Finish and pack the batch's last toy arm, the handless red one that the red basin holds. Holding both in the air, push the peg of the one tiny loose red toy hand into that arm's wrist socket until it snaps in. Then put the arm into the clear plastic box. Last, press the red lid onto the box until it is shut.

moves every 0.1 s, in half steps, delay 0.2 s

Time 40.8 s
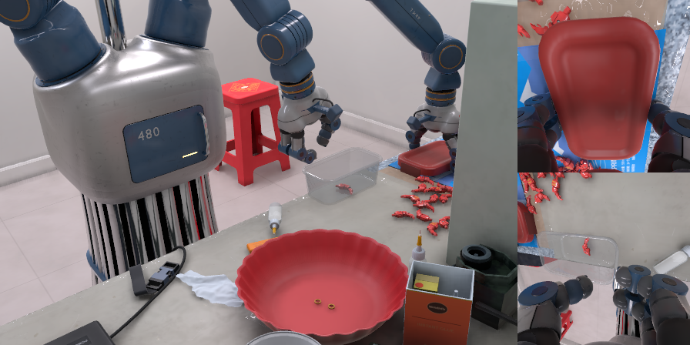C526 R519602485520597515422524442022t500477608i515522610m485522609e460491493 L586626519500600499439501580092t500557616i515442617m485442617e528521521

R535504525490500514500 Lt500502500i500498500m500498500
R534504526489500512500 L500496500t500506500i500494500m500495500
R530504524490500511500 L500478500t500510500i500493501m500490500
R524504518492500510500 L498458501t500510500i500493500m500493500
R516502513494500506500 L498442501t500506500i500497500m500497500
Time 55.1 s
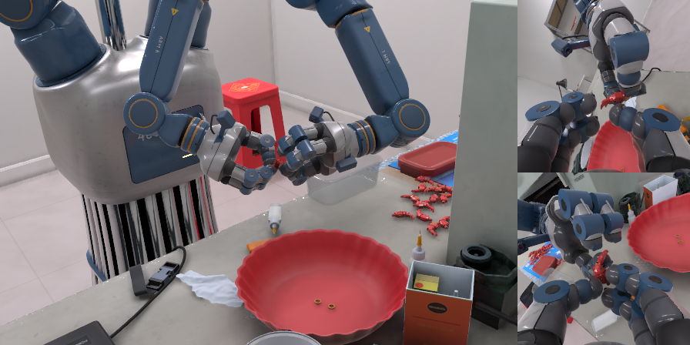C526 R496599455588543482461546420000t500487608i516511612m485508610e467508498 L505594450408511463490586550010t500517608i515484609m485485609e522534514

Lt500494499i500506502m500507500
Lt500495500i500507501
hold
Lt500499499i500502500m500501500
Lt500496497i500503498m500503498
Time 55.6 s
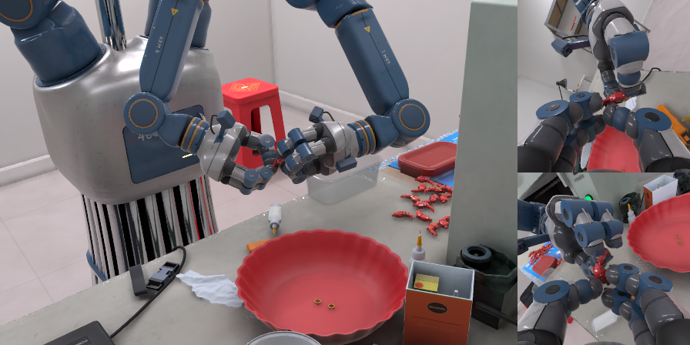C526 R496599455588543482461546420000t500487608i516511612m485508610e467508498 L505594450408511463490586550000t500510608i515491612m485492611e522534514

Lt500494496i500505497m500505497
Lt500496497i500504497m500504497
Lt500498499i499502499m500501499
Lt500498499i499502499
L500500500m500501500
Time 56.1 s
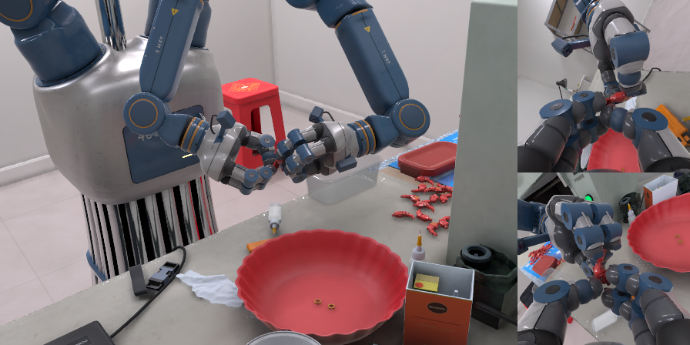C526 R496599455588543482461546420000t500487608i515511612m485508610e467508498 L505594450408511463490586550000t500507607i516493611m485495610e522534514

Lm500502499
hold
L500498500
L501496497
L499496496
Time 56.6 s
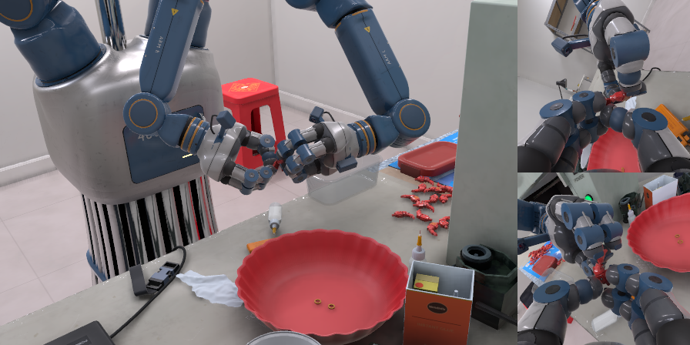C526 R496599455588543482461546420000t500487608i515511612m485508610e467508498 L505594450408511463490586550000t500508608i516493611m484495610e522534514

L499496496t500497498i499502498
hold
hold
hold
L500500500507502500500i499502499
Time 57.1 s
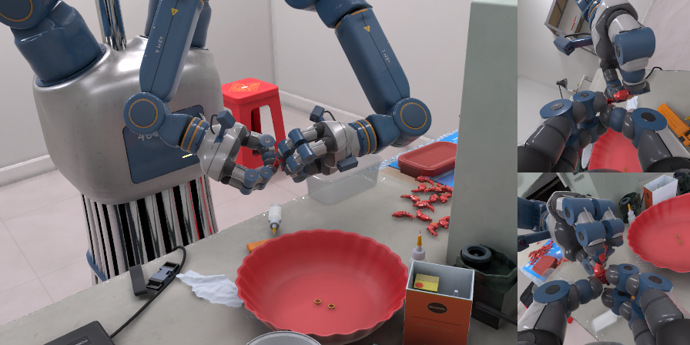C526 R496599455588543482461546420000t500487608i515511612m485508610e467508498 L505594449408511463490586550000t500507607i516494610m484495610e522534514

L500500500513504501500
L499500498521506503500
L499502498527508504500
L500500500524508504500
L500500500521506503500
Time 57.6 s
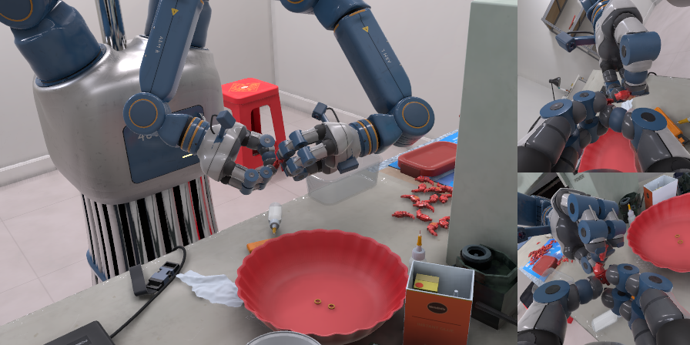C526 R496599455588543482461546420000t500487608i515511612m485508610e467508498 L506594449406513468491579561000t500507607i516494610m484495610e521535512

L498500501516504502500
L497500499510502501500
L498502501506502501500
hold
L499500503
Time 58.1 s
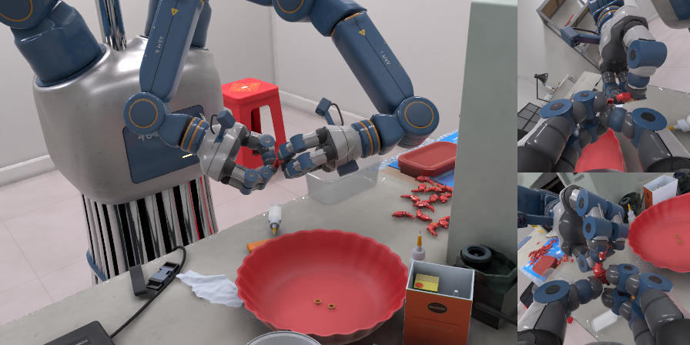C526 R496599455588543482461546420000t500487608i515511612m485508610e467508498 L505594448405516475492568573000t500507607i516494610m484495610e518539510

hold
hold
hold
L498500501503504498500
L494500502507508496500
L494500502
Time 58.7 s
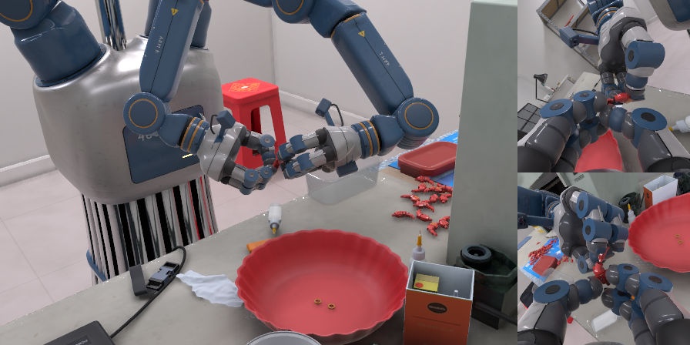C526 R496599455588543482461546420000t500487608i515511612m485508610e467508498 L505594449404516475492568573000t500507607i516494610m484495610e518539510

L499502503
L501502502500502500500
hold
L499500503
L501500502
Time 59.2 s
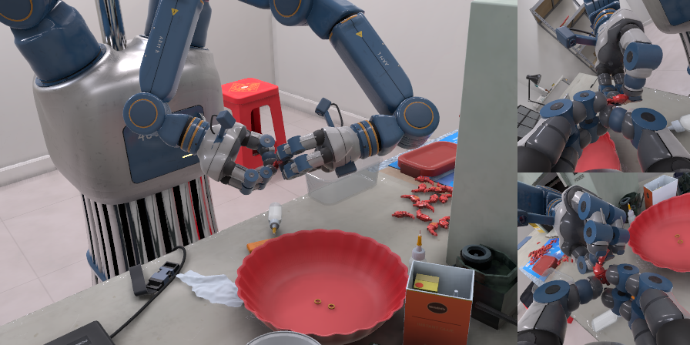C526 R496599455588543482461546420000t500487608i515511612m485508610e467508498 L505595449404518480496566575000t500507607i517494610m484495610e517540509

L501500502t500498499
L499498503
hold
hold
L498498501
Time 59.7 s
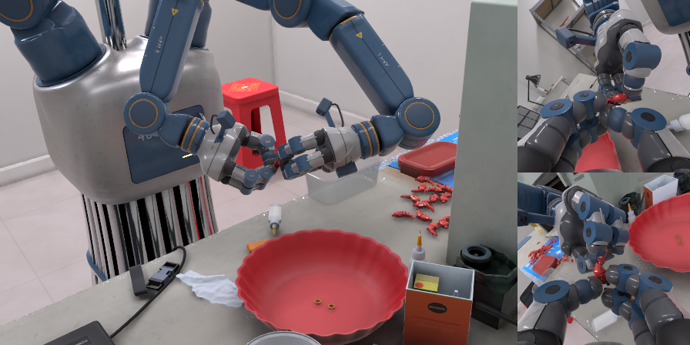C526 R496599455588543482461546420000t500487608i515511612m485508610e467508498 L505595449404518480497566575000t500507607i517494610m484495610e517540509

hold
L497500499
hold
hold
L500500500
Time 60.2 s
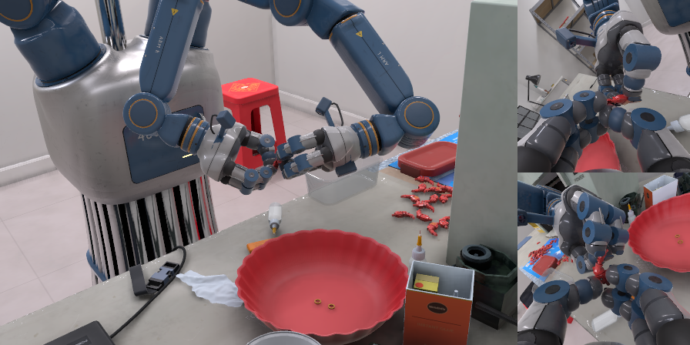C526 R496599455588543482461546420000t500487608i515511612m485508610e467508498 L505595449404518480497566575000t500506607i517494610m484495610e517540509

hold
L501500502
hold
hold
hold
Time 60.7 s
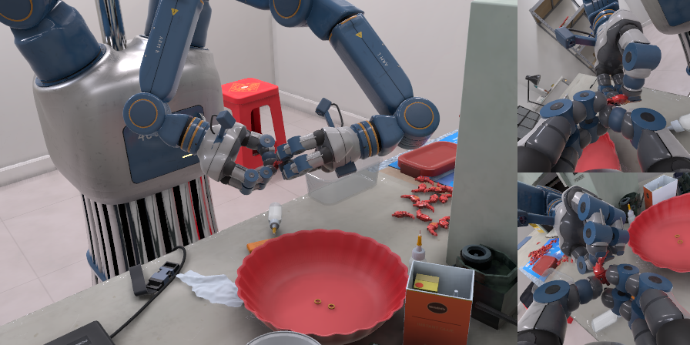C526 R496599455588543482461546420000t500487608i515511612m485508610e467508498 L505595449404518480497566575000t500506608i517494611m484495610e517540509

L498498501
hold
hold
hold
hold
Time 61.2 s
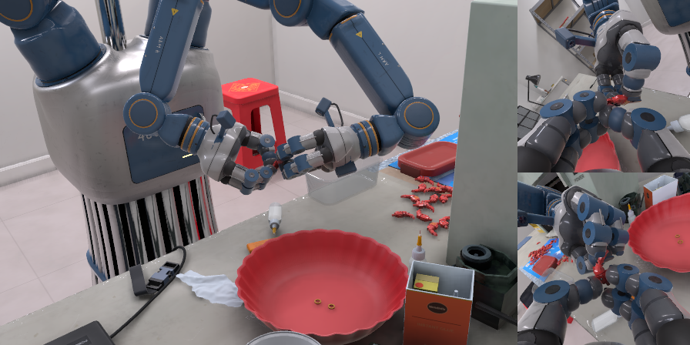C526 R496599455588543482461546420000t500487608i515511612m485508610e467508498 L505595449404518480497566575000t500506608i517494611m484495610e517540509

Ri499494496 L498500501
hold
L499502503
hold
hold
Lt500498498
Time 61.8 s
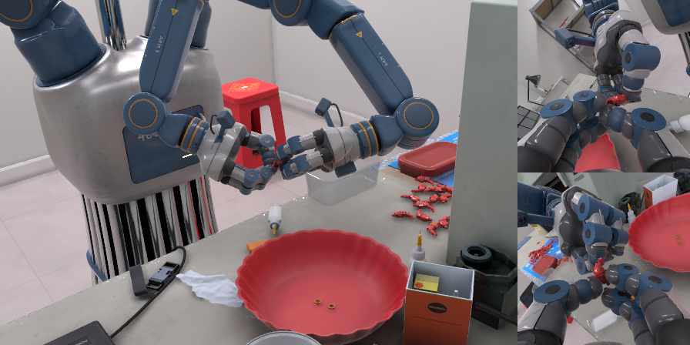C526 R496599455588543482461546420000t500487608i516511612m485508610e467508498 L505595450404518480497566575000t500506608i517494611m484495610e517540509

hold
hold
L499500503
L498502504
hold
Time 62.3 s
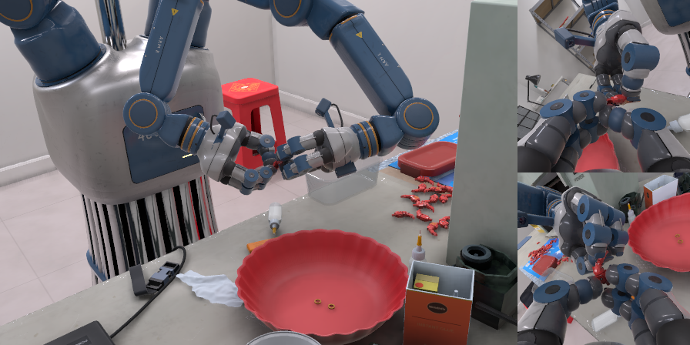C526 R496599455588543482461546420000t500487608i516511612m485508610e467508498 L505595450404518480497566575000t500506607i517494611m484495610e517540509

hold
L499500503
hold
hold
hold
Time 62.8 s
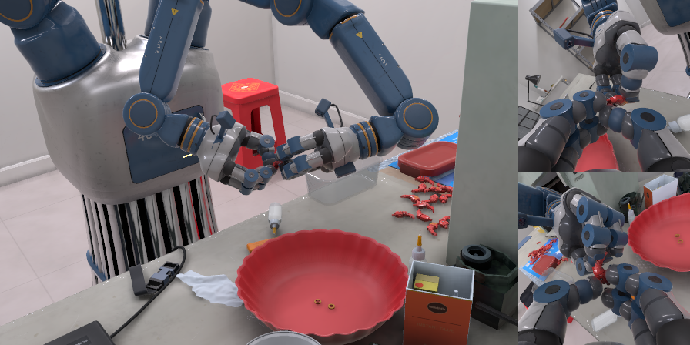C526 R496599455588543482461546420000t500487608i516511612m485508610e467508498 L505595450404518480497566575000t500506607i517494611m484495610e517540509

hold
L499500498
hold
L499498498
hold
hold
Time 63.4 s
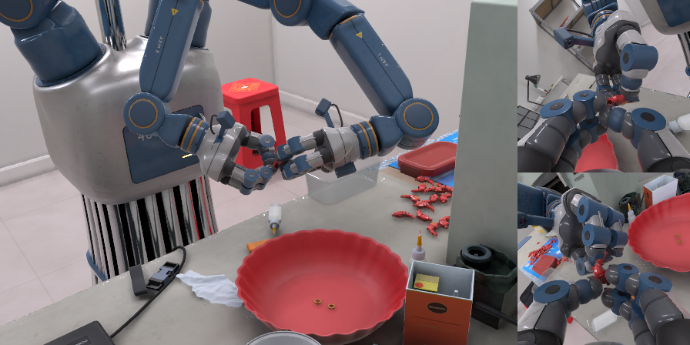C526 R496599455588543482461546420000t500487608i516511612m485508610e467508498 L505595450404518480497566575000t500506607i517494611m484495610e517540509

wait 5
Rt500501499i499496497
Ri499499499
Rt500499500i500501499m500501499
Rt500498500i500503498m500503498
Rt500497500i500504498m500504498
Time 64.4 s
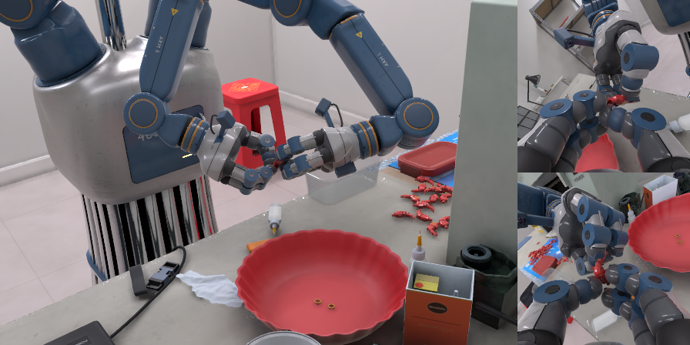C526 R496599455588543482461546420000t500487608i516511612m485508610e467508498 L505595450404518480497566575000t500506607i517494611m484495610e517540509

Rt500497500i500504499m500504499
Rt500494500i500506499m500507500
Rt500490500i500510499m500512501
Rt500489500i500510499m500513502
hold
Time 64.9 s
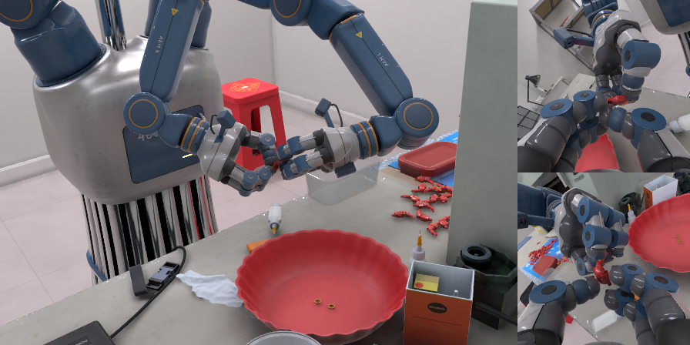C526 R496599455588543482461546420007t500484608i516516610m485512608e467508498 L505595450404518480497566575000t500506607i517494610m484495610e517540509

Rm500507501
hold
Ri499501500
hold
hold
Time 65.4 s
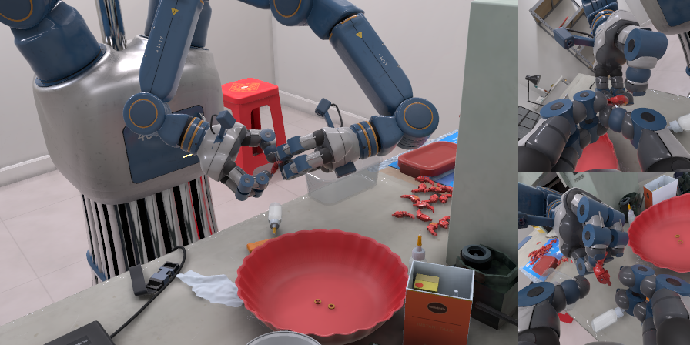C526 R496599455588543482461546420029t500473608i516525609m485525609e467508498 L505595450404518480497566575000t500506607i517494610m484495610e517540509

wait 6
R498500501e487482466
Re469464427
Re457460413
Re450468413
Re446474414
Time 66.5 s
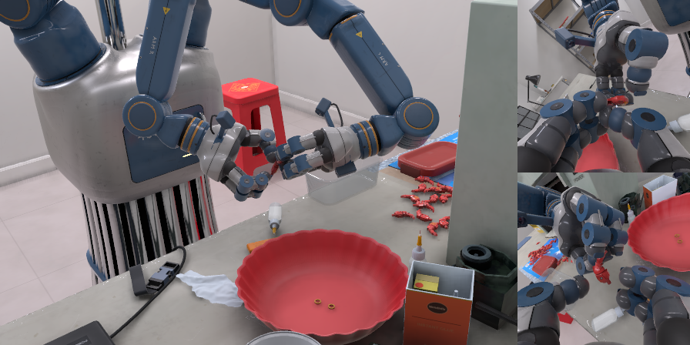C526 R496599455588543482461546420030t500473608i515525609m485525609e464504490 L505595450404518480497566575000t500506607i517494610m484495610e517540509

Re441482417
Re439490421
Re435498423
Re433504427
Re435512433
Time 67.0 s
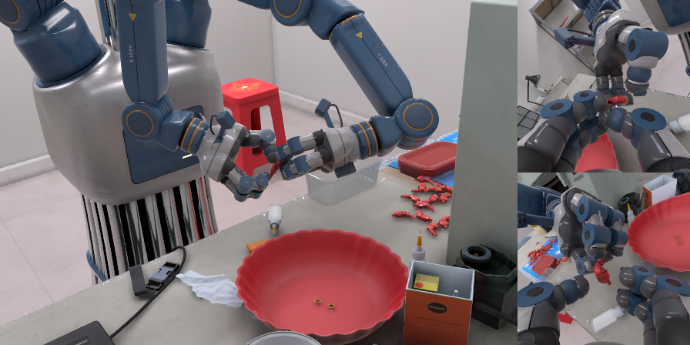C526 R496599455588543482461546420030t500473608i515525609m485525609e449498467 L505595450404518480497566575000t500506607i517494610m484495610e517540509

Re432518437
Re430524441
Re428530445
Re429534451
Re431540457
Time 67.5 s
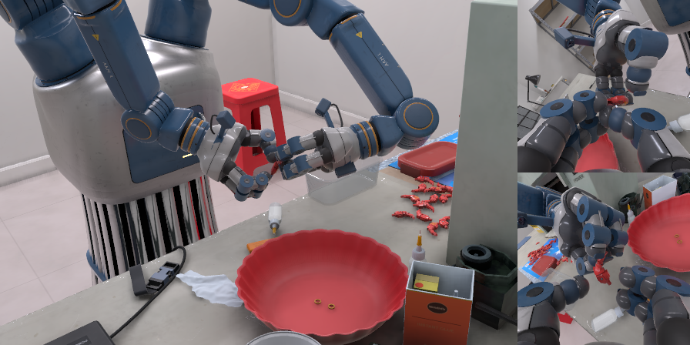C526 R496599455588543482461546420030t500473608i515525609m485525609e431502448 L505595450404518480497566575000t500506607i517494610m484495610e517540509

R497498502e447528470
R494496502
R491492504
R484492505
R477490505
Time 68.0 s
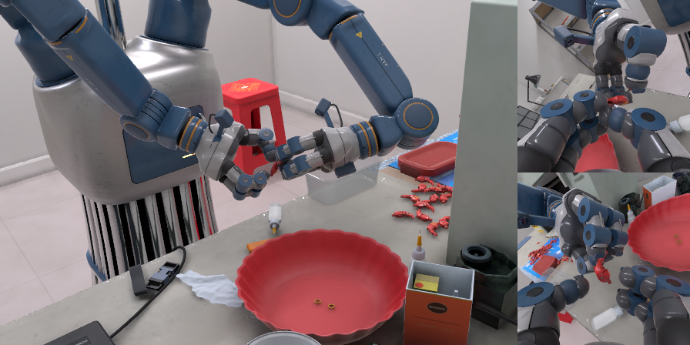C526 R495598456588543482461546420030t500473608i515525609m485525609e416510439 L505595450404518480497566575000t500506607i517494610m484495610e517540509

R473486506
R467484507 L505498504503488505500
R462482508 L511496510508474512500
R469484508510498508500 L518492517515458516500
R480490506525494517500 L526490521523442521500
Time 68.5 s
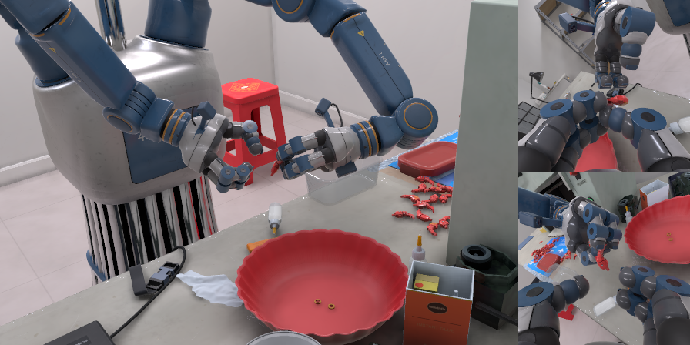C526 R488595457588543482461546420030t500473608i515525609m485525609e412506438 L505595450405516474490564576000t500506607i517494610m484495610e518538510

R489496505533492521500 L531490525528436520500
R496500505535492525500 L529492526530436516500e537424560
R498502504537492528500 L525492527532440512500
R499500503539492527500 L523494528534444509500
R499500503539492527500 L521498529537448505500
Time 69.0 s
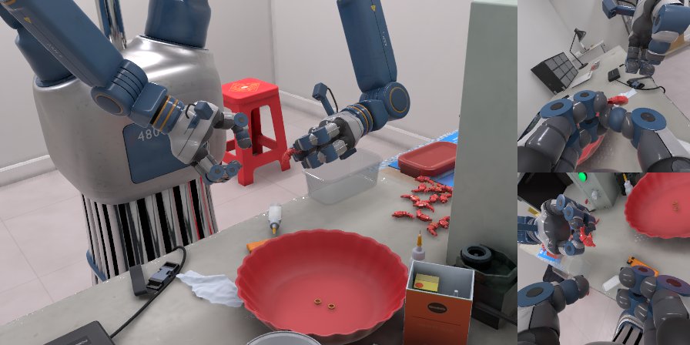C526 R484593458579561501456558432030t500473608i515525609m485525609e404496439 L513593456431513429438540568000t500506607i517494610m484495610e529520523

R497502502537490528500 L520500530537452502500
R497502502534492526500 L518504531536458500500
R498502504530494521500 L516506532538462499500
R501500504524494515500 L515508531539464501500
R499500503517496511500 L514508532538466499500
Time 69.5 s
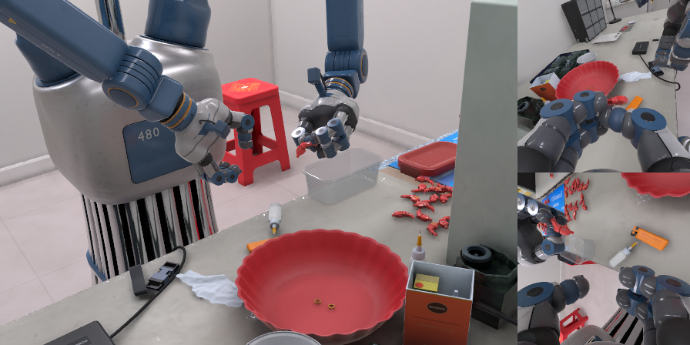C526 R484594459561574529444566450030t500473608i515525609m485525609e394501436 L518593465468539414411518541000t500506607i517494610m484495610e529499533

R498500501509498506500 L515508533538470499500
R498500501504498502500 L515508533537472502500
L514508532537472502500
L516508532537472502500
L516510532535474506500
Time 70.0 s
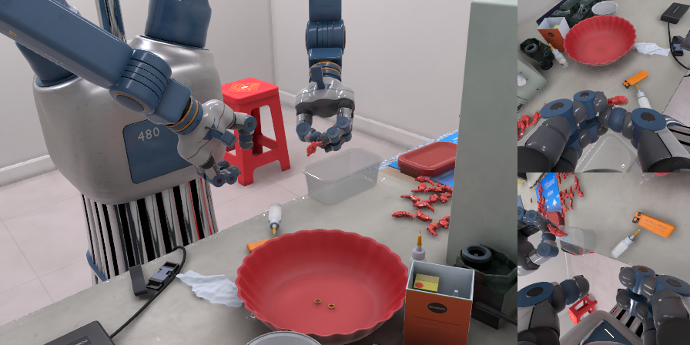C526 R484594459554574540440567456030t500473608i515525609m485525609e393506434 L523595474492569428402507517000t500506607i517494610m484495610e522485535

L515510531534474509500
L517508530534472511500
L515510531533472514500
L517510534531470518500
L519510533530470521500t500498499
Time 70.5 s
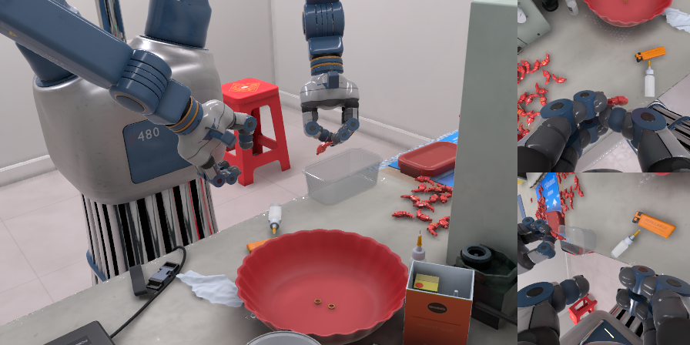C526 R484594459554574540440567456030t500473608i515525609m485525609e393506434 L527598483501589454400496491000t500506607i517494610m484495610e517478535

L519510533528470525500
L517510534525468527500
L513508530522468526500
L509508525518472527500
L510506519511478521500
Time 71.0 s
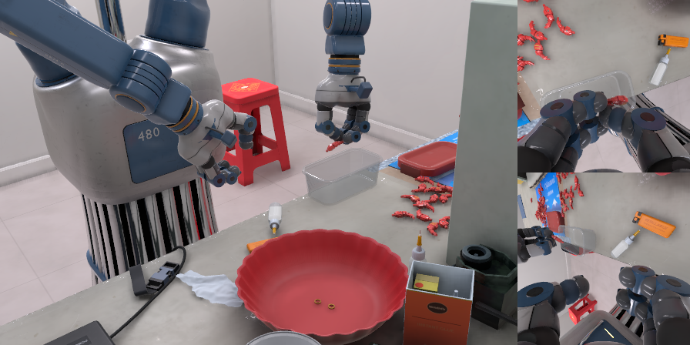C526 R484594459554574540440567456030t500473608i515525609m485525609e393506434 L532601492490597478411481459000t500506607i517494610m484495610e528486549

L508506516508484516500
L504502509505492508500
hold
L500500500500500500500
hold
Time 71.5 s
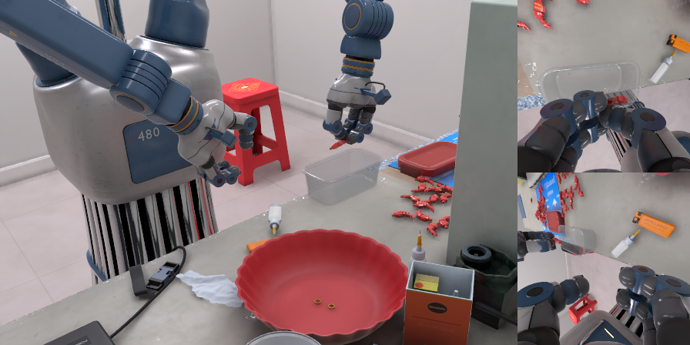C526 R484594459554574540440567456030t500473608i515525609m485525609e393506434 L534602496478596484422473444000t500506607i517494610m484495610e532492553

hold
L500516500498500504500
L499534498494498506500e519538507
L499552498494498506500e523554506
L499564498494500506500
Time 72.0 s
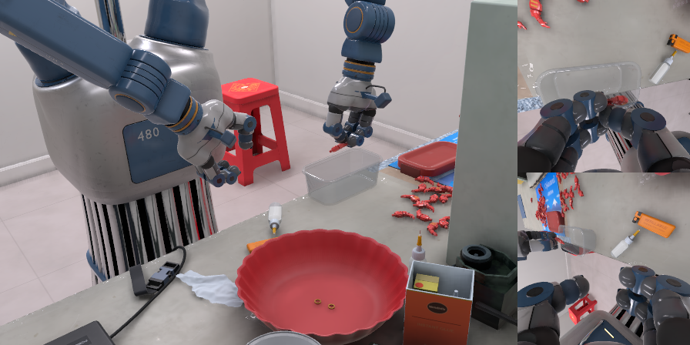C526 R483594459554574540440567456030t500473608i515525609m485525609e393506434 L534605496476596483423470444000t500506607i517494610m484495610e533493554

L498564497
R500498500 L499554498
L498540501
L499530503500498500500
L500522500
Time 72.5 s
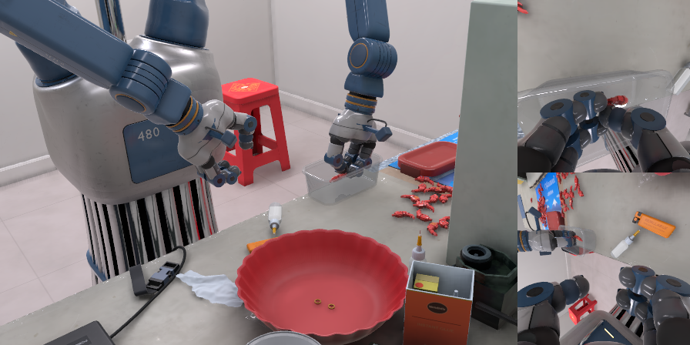C526 R484594459554574540440567456030t500473608i515525609m485525609e393506434 L533621495473594480424466444000t500506607i517494610m484495610e538508553

L500516500500500500500
L500508500t500502499i498498499m501498499
Lt500510500i498491499m501491499
Lt500514501i499487501m501487501
Lt500513501i499487500m500487500
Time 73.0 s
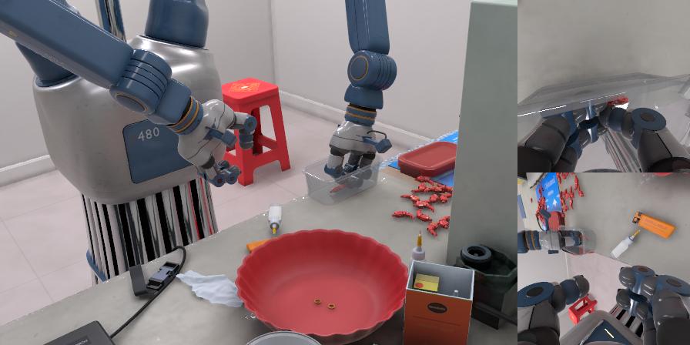C526 R484594459554574540440567456030t500473608i515525609m485525609e393506434 L534626495473594480425466444000t500507607i517494610m484494610e539513551

Lt500509501
Lt500505500
hold
Lm500498500
Lm500498500
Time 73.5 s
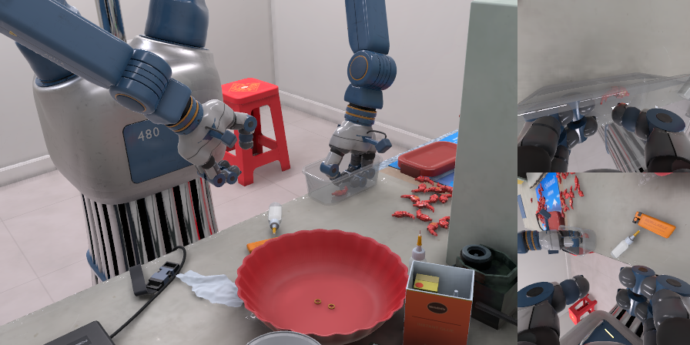C526 R484594459554574540440567456030t500473608i515525609m485525609e393506434 L533626495473594480425466444017t500521608i515481609m485481609e539513551

Li500499500
hold
Li500499500
hold
Li500499500m501498500
L499494503
L499488503
L498478501m500500501
L500468500m499501500
L500456500
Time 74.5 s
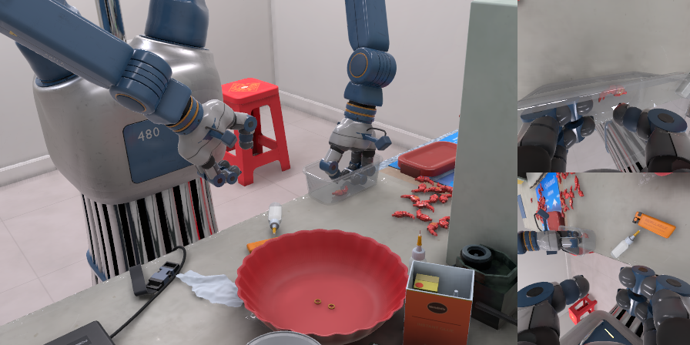C526 R484594459554574540440567456030t500473608i515525609m485525609e393506434 L533624495473594480425466444020t500522608i515480609m485479609e539511552

L497448499i500501500
L497450499
L500460500e494474516
L500472500
L501480502
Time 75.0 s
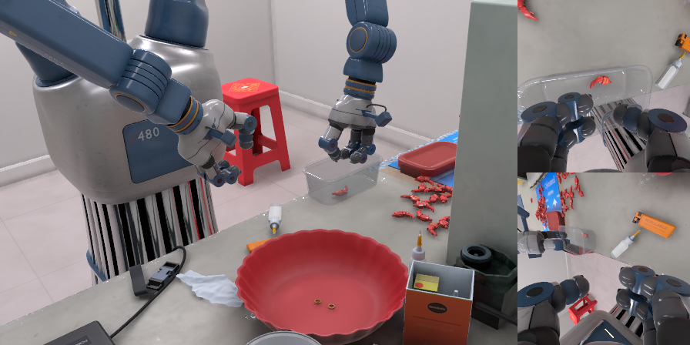C526 R484594459554574540440567456030t500473608i515525609m485525609e393506434 L533612495473594480424466444019t500522608i515480609m485480609e537502554

hold
hold
hold
L510488508t500503500i500497500m500497500
L523476516t500508500i500491500m500492500
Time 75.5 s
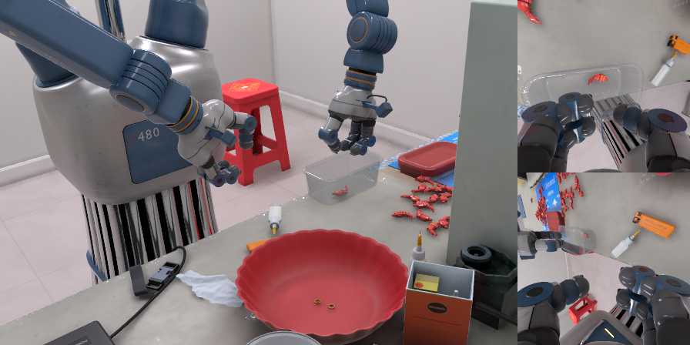C526 R484594459554574540440567456030t500473608i515525609m485525609e393506434 L533608495473594480425466444019t500522608i515480609m485480609e536499556

L533472524499506498500t500514500i500486500m500486500
L538474525499514496500t500518504i500482504m500482504
L539484520498524494500t500518506i500480507m500480507
L538496514500534493500t500520507i500481507m500482507
L537502512499538491500t500518505i500481505m500482505
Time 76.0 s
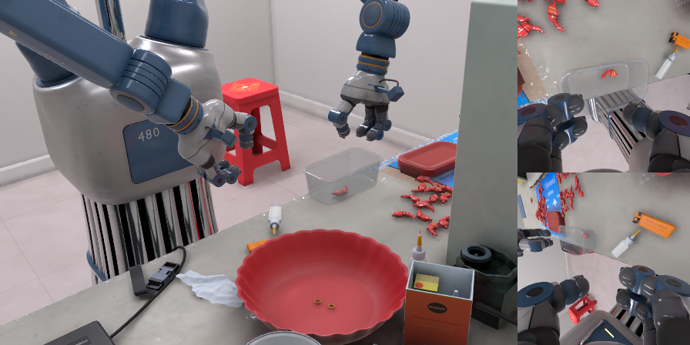C526 R484594459554574540440567456030t500473608i515525609m485525609e393506434 L541602500474595481420468450045t500535610i515467611m485467611e535496561

R501500502498500501500 L534502511499538491500t500519503i500480502m500480502
R511502510496500505500 L533502514499538491500t500521501i500479501m500479501e508518505
R524506518494500509500 L535502513498538489500i500485500m500485500e506514506
R539510530490500514500 L538502514498536489500m500491500e504510502
R549514538488500518500 L537502512501536490500i500495499m500495499e504514499
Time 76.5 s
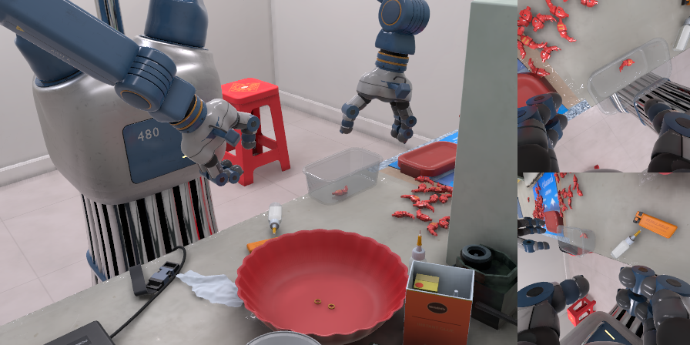C526 R485594461552576538439565455030t500473608i515525609m485525609e396505435 L551603504476597489405475483100t500562617i515439618m484440618e537500562

R552514540486500519500 L534500511501538490500t500502500i500497500m500497500
R553514541484500520500 L534500511498538489500
R552514540484500520500e603472566 L535500513498536489500i500499500
R552514540484500520500 L535502513499536491500
R552514540484500520500 L535502513499536491500
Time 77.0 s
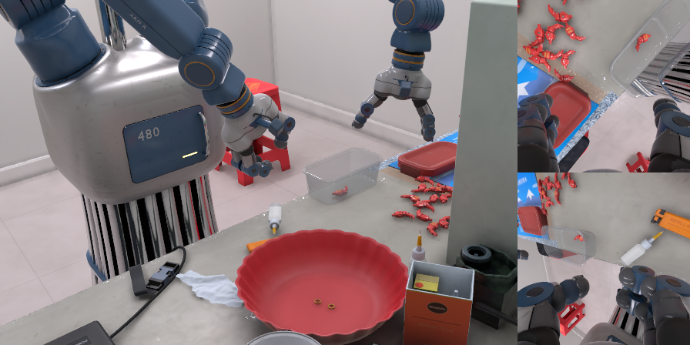C526 R499599471538588528429548448030t500473608i515525609m485525609e424495447 L561603507483598496403484519115t500570616i515432617m484432617e538503563

R553514541486500519500 L535502513499538491500
R555514543486500519500 L535500513499538491500
R553516541484500520500 L534500511498536489500
R551520538484500520500 L534502511498536489500
R549522538484500520500 L534502511501536490500
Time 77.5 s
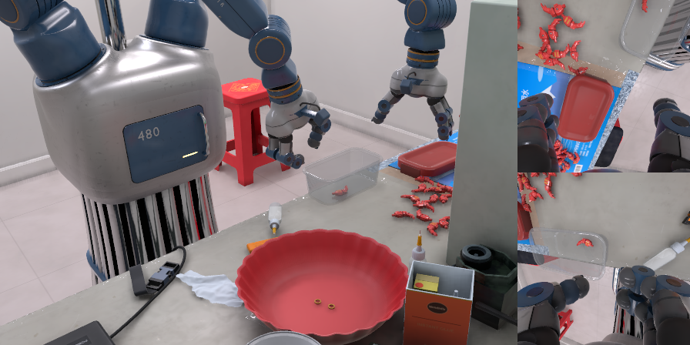C526 R515603483521597515422526442030t500473608i515525609m485525609e448494468 L571604511491600499415492552115t500570616i515432617m484432618e539506564

R542524532486500519500 L531502511499532491500
R535524527488500518500 L525500510499528491500
R525518520490500514500 L519500507500520493500
R518512512493500507500 L512500504501514497500
R509506506497500502500 L507500503
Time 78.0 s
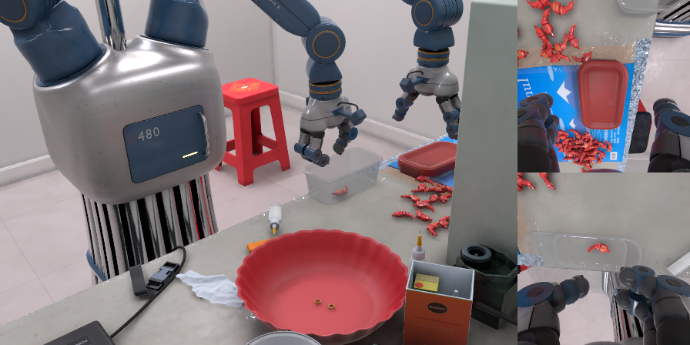C526 R526609492502600503420504440030t500473608i515525609m485525609e464505488 L579604514499600500435500576115t500570616i515432617m484432618e539508565

R502502503498500501500 L501498502e501506509
L498498501499500498500e502502506
hold
hold
R491490494e493490486 L505510504
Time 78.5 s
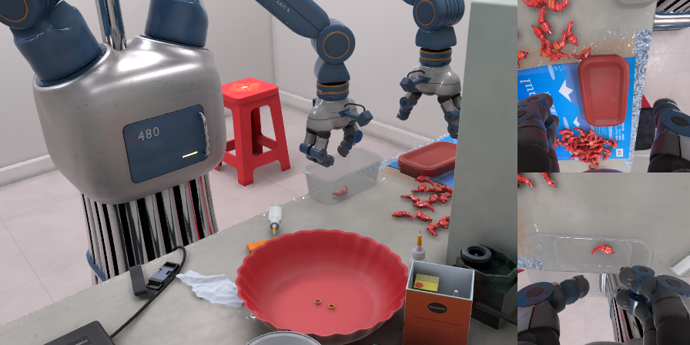C526 R528611493500600500420500441030t500473608i515525609m485525609e466510492 L581604514501600500438500579115t500570616i515432617m484432618e540509566

R480476487 L511522510
R469466478502500499500 L514536515500502500500
R460464471504500495500 L518544517
R453470464508500487500 L520550516500502500500
R448478460516500480500 L516550513
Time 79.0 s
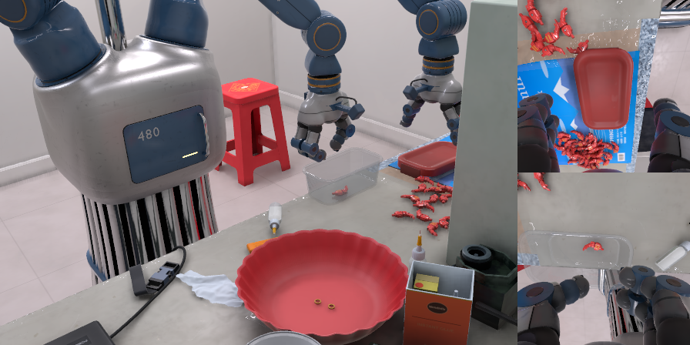C526 R523605489501600501420501440030t500473608i515525609m485525609e463504488 L583611517500600500439500579115t500570616i515432617m484432618e540513566

R445482460518500476500 L508544509
R445484460518500476500 L502538503
R445486460518500476500 L501530502
R444486458520500475500 L500524500
R444486458520500475500 L500518500
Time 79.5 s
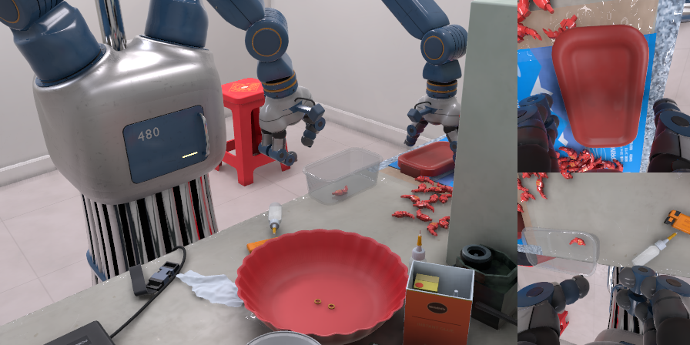C526 R508600478521597515422526442030t500473608i515525609m485525609e447490469 L586623519500600500440500580115t500570616i515432617m484432618e542523564

R444488458518500476500 L498512501t500498500i500503500m500502500
R445488460518500476500 L501504502t500495500i500505500m500504500
R446486461520500475500e372554421 L501500502i500505500m500504500
R450488464517500479500e377560437 Lt500495500i500505500m500504500
R459492470514500481500e399552459 Lt500496500i500505500m500504500
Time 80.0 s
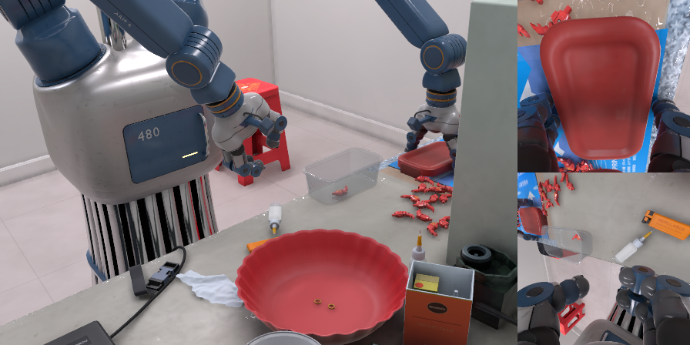C526 R493596466543585531432553450030t500473608i515525609m485525609e419493446 L587627519500600500440500580110t500568616i515435617m484434618e542527563

R470494479510500486500e424540476 Lt500496500i500505500m500504500
R480494484508500490500 Lt500496500i500505500m500504500
R489498490 Lt500496500i500506500m500504500
R496500498 L498502501t500496500i500506500m500505500
Lt500496500i500506500m500505500
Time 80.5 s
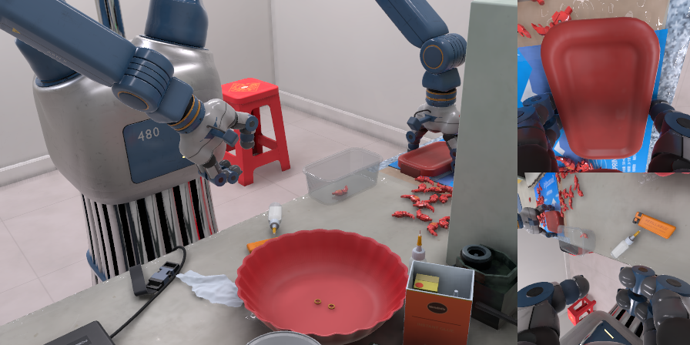C526 R484594459554575539440567456030t500473608i515525609m485525609e394506435 L586626519501600500440501580100t500562616i515440617m485439618e542527563

L498500501t500501500i500501501m500505500
L498488501m500506500
L500472500t500496501i500504501m500503501
L500452500t500488501i500510501m500506501e500472512
L498440501t500481501i500515501m500511502
